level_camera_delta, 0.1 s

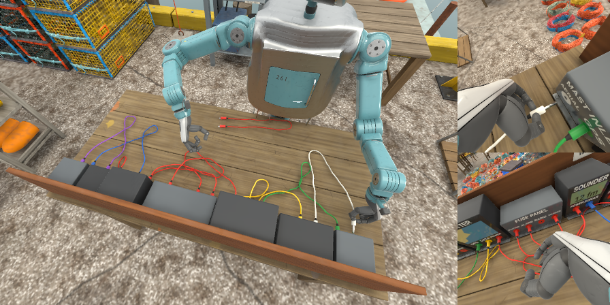R -114 690 455, 80 56 -21, -56 56 -61, 15, tips 17 26 106, 17 68 107, 7 44 74. L 452 812 178, -59 78 -20, -81 -56 20, 3, tips 18 -34 107, 18 -57 109, 6 -46 61. Base. Camera 1672, -2 86 51, 100 3 0

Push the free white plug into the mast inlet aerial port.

R500500500t500500500i500501500m500500500 L500500500500500500497t501488493i503512493m500501501
